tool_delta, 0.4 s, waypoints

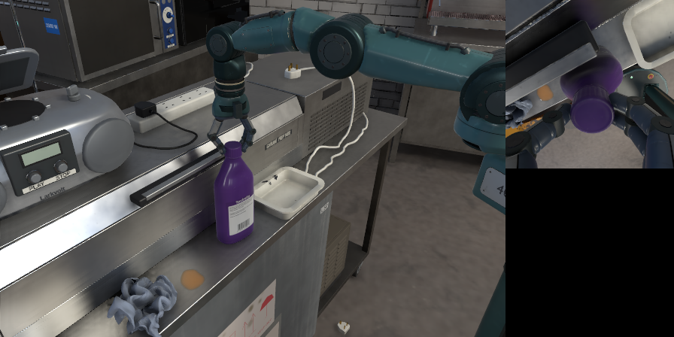R -45 423 783, 0 100 0, 90 0 43, 30, tips 0 -22 121, 10 23 123, -10 23 123. Camera 670, 0 52 85, 100 0 0

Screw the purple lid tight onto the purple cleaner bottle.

R500499501501500500554t500463502i500537501m500537501
